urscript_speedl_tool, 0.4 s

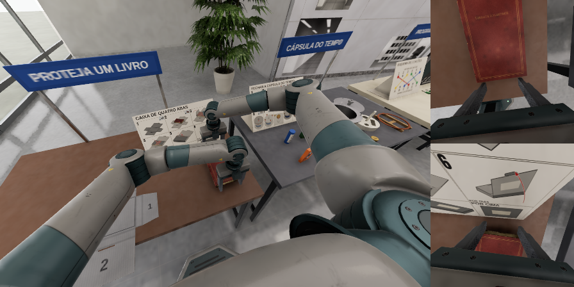R -10 635 540, -1 100 2, 94 0 34, 89. L 72 636 312, 1 100 -2, 94 0 34, 90. Base. Camera 689, 0 74 67, 100 0 0

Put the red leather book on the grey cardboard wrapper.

speedl(in_tool([-0.031, -0.001, 0.004, 0.00, 0.00, 0.00]), a=5) # right
rq_move(78) # right
speedl(in_tool([0.028, 0.001, 0.003, 0.01, -0.01, 0.00]), a=5) # left
rq_move(76) # left
set_base([0.000, 0.000, 0.000])
